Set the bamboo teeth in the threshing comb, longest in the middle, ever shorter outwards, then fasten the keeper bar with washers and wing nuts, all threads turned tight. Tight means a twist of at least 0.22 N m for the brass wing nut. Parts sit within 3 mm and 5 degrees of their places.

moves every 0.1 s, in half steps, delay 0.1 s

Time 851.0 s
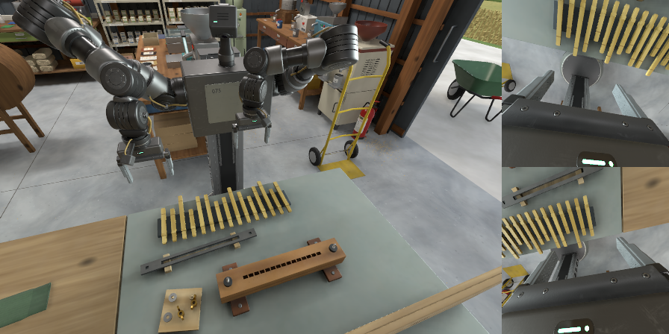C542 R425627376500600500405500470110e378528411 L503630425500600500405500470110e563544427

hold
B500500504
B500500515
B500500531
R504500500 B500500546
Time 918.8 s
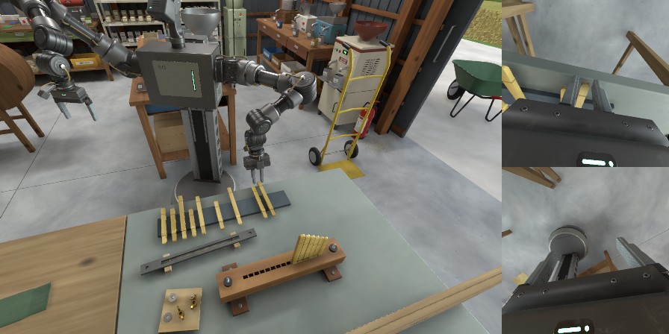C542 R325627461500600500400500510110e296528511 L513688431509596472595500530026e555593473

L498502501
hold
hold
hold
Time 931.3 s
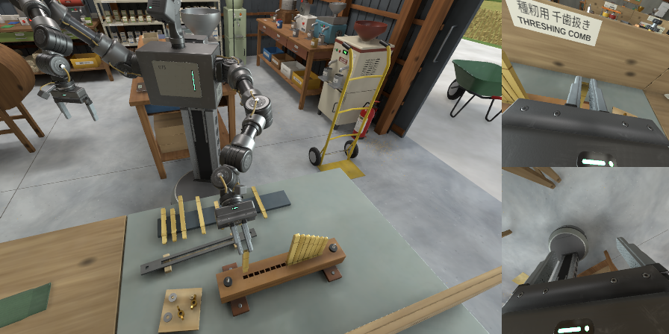C542 R325627461500600500400500510110e296528511 L500641321530530409405500469015e509605441

hold
L497502499500502500500
hold
L498500501
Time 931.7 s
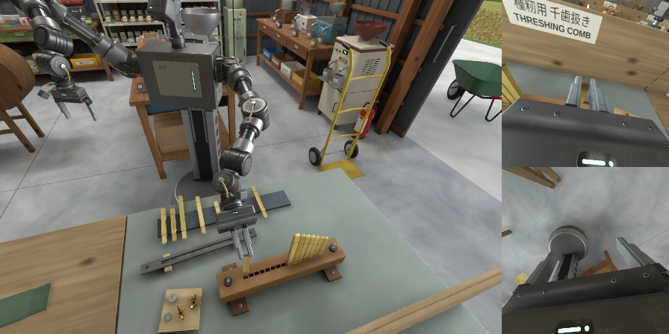C542 R325627461500600500400500510110e296528511 L500643320529530409405501470015e507607441

hold
hold
L500500500
L499502498
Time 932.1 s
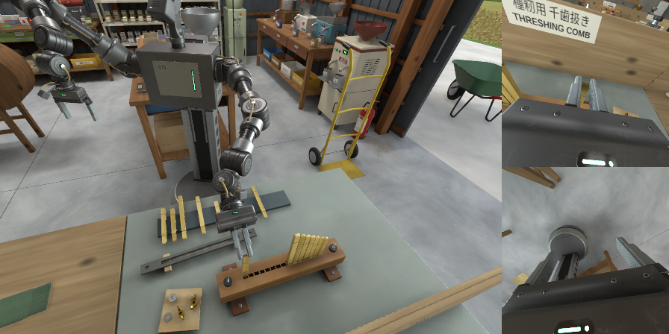C542 R325627461500600500400500510110e296528511 L500643320529530409405501470015e507607441

L499504498
L500508500
L500510500
L500512500
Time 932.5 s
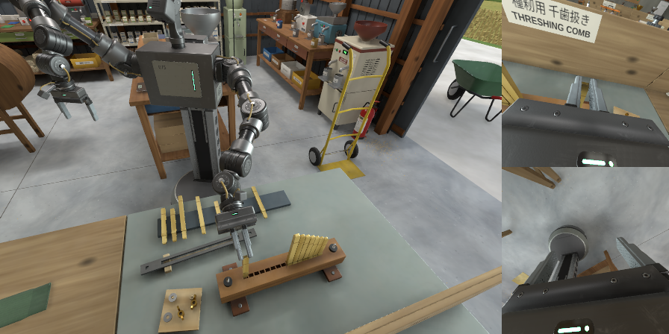C542 R325627461500600500400500510110e296528511 L500645319529530409405501470015e506607440

L500512500
L500512500
L500512500
L500510500
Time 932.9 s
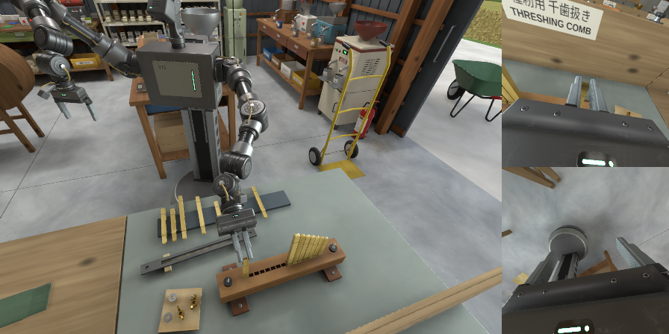C542 R325627461500600500400500510110e296528511 L500647319529530409405501470015e505609440

L501512502
L501512502
L500512500
L500512500
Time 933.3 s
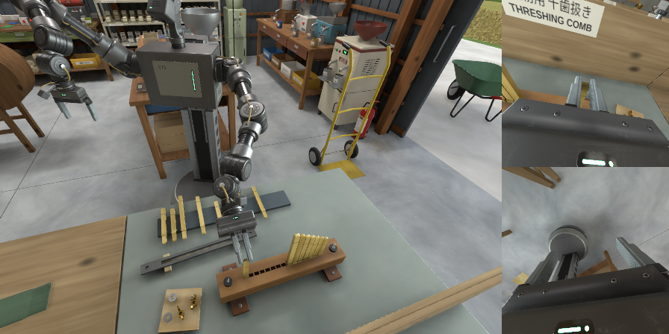C542 R325627461500600500400500510110e296528511 L500649319529530409405501470015e505610441

L500512500
L500512500
L500508500
hold
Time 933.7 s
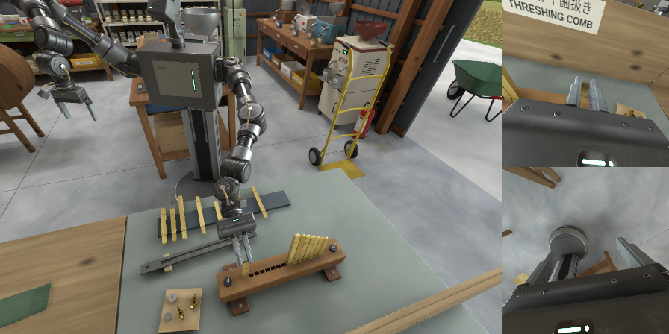C542 R325627461500600500400500510110e296528511 L500652319529530409405501470015e504612440

hold
hold
L500500500500500500511
hold
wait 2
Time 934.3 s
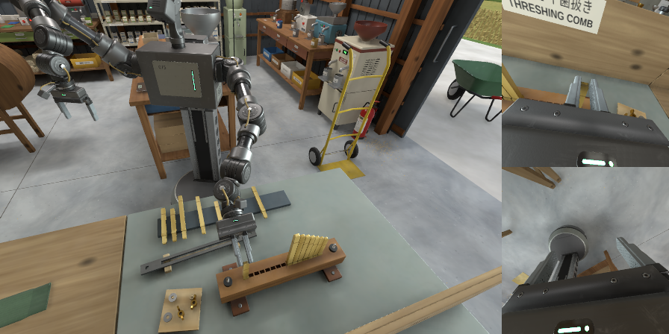C542 R325627461500600500400500510110e296528511 L500652319529530409405501470024e504612440

L497500508
L494498522
L486500545505502491500e548476510
L477506570515508479500
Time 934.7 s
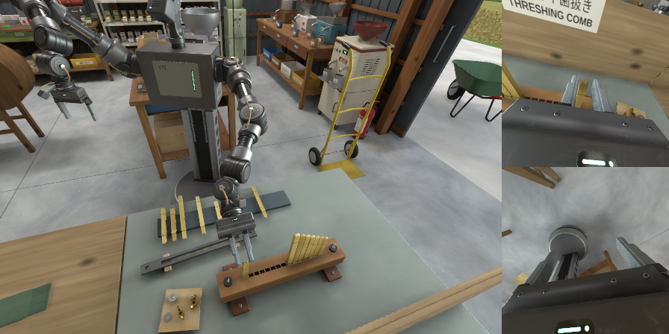C542 R325627461500600500400500510110e296528511 L499652321529530409405501470026e506612441

L469514582529518460500
L467522583544530440500
L466526579553538426500e511448500
L469526576556544422500e495442493
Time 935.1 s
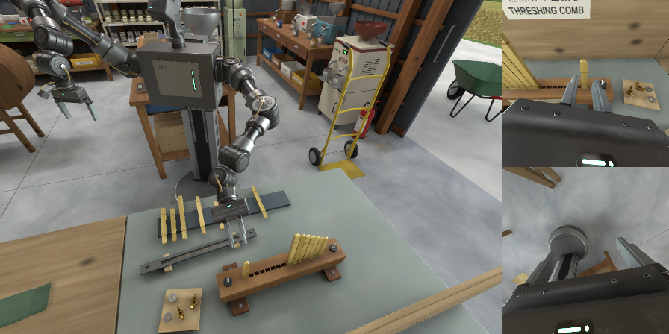C542 R325627461500600500400500510110e296528511 L494655336527538412406529484026e517605444

L469526576558550421500
L471526575558556426500
L471528575557560429500
L471528575554564432500
